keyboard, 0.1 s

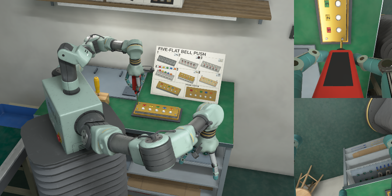R 217 978 897, 0 100 0, -47 0 88, 142, tips 0 -82 147, 71 41 147, -71 41 147. L -58 1059 1524, 1 100 0, 30 0 -96, 39, tips 0 25 146, 30 -17 145, -19 -13 145. Base. Camera 1254, 0 60 80, 100 0 0

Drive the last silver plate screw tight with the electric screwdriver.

L> f3 s1 x15
